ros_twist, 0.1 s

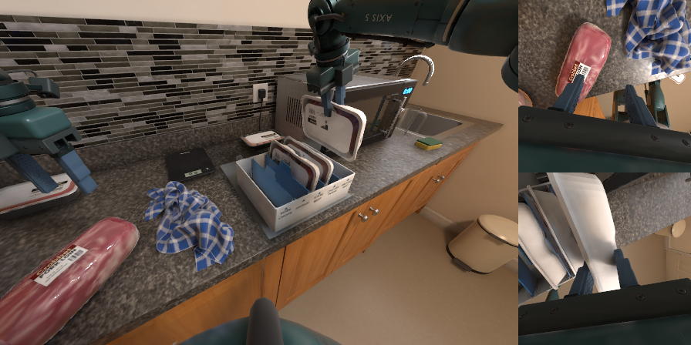R 602 -189 1186, 23 -35 -91, 40 -82 41, 30. L 329 328 1136, 1 0 -100, 0 -100 0, 59. Base. Head 1 37. Camera 117 2 1324, 80 2 -60, 2 -100 0

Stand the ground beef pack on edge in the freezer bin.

right_twist: {linear: {x: 0.016, y: 0.038, z: -0.004}, angular: {x: -0.05, y: 0.00, z: 0.08}}
right_gripper: {position: 0.025}
left_twist: {linear: {x: 0.000, y: 0.000, z: 0.000}, angular: {x: 0.00, y: 0.00, z: 0.00}}
left_gripper: {position: 0.059}
cmd_vel: {linear: {x: 0.000, y: 0.000}, angular: {z: 0.00}}
head: {pan: 0.00, tilt: 0.00}
